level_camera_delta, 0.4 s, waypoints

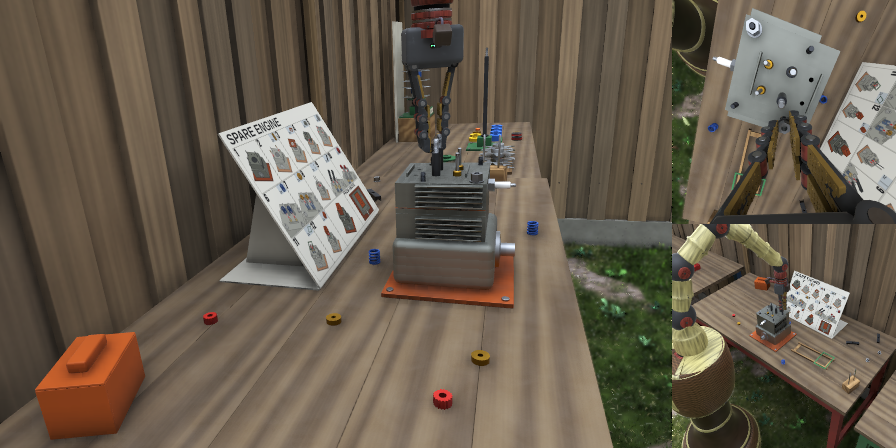R 155 158 865, 0 100 0, -100 0 -6, 15. Base. Camera 381, -2 33 94, 100 7 0

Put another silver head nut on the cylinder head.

R501502501500500500493 B500500500
